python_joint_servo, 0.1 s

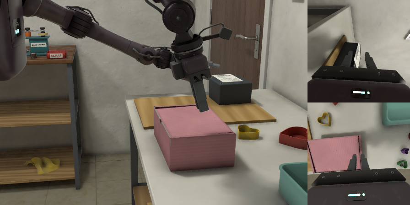R joints 123 26 -129 102 -57 10 -18, 546 -128 157, 26 0 -97, 2 -100 0, 13. L joints 56 51 -80 42 12 35 -13, 748 442 96, 89 -41 -20, 16 -13 98, 39. Torso joints 741. Base. Camera 322 -965 429, 13 95 -30, 99 -14 -1
right.servo_j([2.151, 0.457, -2.245, 1.784, -0.993, 0.168, -0.311])
right.gripper.move(0.013)
left.servo_j([0.973, 0.888, -1.388, 0.728, 0.206, 0.612, -0.225])
left.gripper.move(0.039)
torso.move(0.741)
base.move(0.000, 0.000, 0.000)

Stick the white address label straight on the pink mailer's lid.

right.gripper.move(0.012)
left.servo_j([0.973, 0.889, -1.388, 0.729, 0.206, 0.612, -0.225])
